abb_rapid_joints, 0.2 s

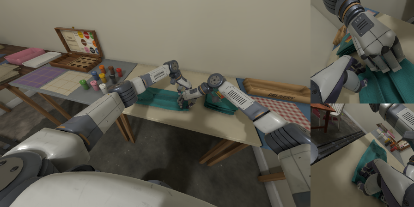R joints 67 26 -69 73 101 -72 -60, 580 -48 16, 0 4 -100, -14 99 4, 20, tips 15 33 122, 21 66 124, 4 69 124, -12 67 121, -28 68 109. L joints 73 5 -66 39 94 -67 -57, 683 -26 17, 1 -3 -100, -14 99 -3, 22, tips 16 -30 123, 21 -66 124, 4 -68 124, -12 -63 122, -28 -66 109. Torso joints 603. Base. Camera 124 21 513, 64 18 -74, 27 -96 0
T_ROB_R: MoveAbsJ [67.5,26.4,-68.6,73.3,101.0,-72.3,-59.9], vmax, fine, tool0;
T_ROB_R: g_MoveTo 19.7;
T_ROB_R: Set_thumb [15.3,32.9,122.1];
T_ROB_R: Set_index [20.9,66.1,124.4];
T_ROB_R: Set_middle [3.9,69.0,124.2];
T_ROB_R: Set_ring [-12.4,66.7,121.3];
T_ROB_R: Set_little [-28.0,68.4,109.2];
T_ROB_L: MoveAbsJ [73.3,4.8,-66.2,39.5,94.1,-67.1,-57.2], vmax, fine, tool0;
T_ROB_L: g_MoveTo 21.6;
T_ROB_L: Set_thumb [15.5,-30.4,122.9];
T_ROB_L: Set_index [20.8,-65.8,124.3];
T_ROB_L: Set_middle [4.3,-68.1,124.3];
T_ROB_L: Set_ring [-12.3,-63.5,121.6];
T_ROB_L: Set_little [-27.8,-65.6,109.1];
Set_torso [603.1];
Set_base [0.0,0.0,0.0];

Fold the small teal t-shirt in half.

T_ROB_R: MoveAbsJ [67.2,26.1,-68.6,72.6,101.1,-72.2,-60.5], vmax, fine, tool0;
T_ROB_R: g_MoveTo 9.2;
T_ROB_R: Set_thumb [16.2,39.7,120.4];
T_ROB_R: Set_index [21.0,61.7,123.5];
T_ROB_R: Set_middle [3.9,66.7,123.9];
T_ROB_R: Set_ring [-12.4,65.4,121.3];
T_ROB_R: Set_little [-28.0,66.4,109.2];
T_ROB_L: MoveAbsJ [73.3,4.4,-66.3,38.4,94.1,-67.1,-57.8], vmax, fine, tool0;
T_ROB_L: g_MoveTo 26.2;
T_ROB_L: Set_thumb [15.5,-25.8,123.9];
T_ROB_L: Set_index [20.8,-67.3,125.4];
T_ROB_L: Set_middle [4.3,-68.3,124.5];
T_ROB_L: Set_ring [-12.4,-67.0,121.6];
T_ROB_L: Set_little [-27.8,-69.1,109.1];
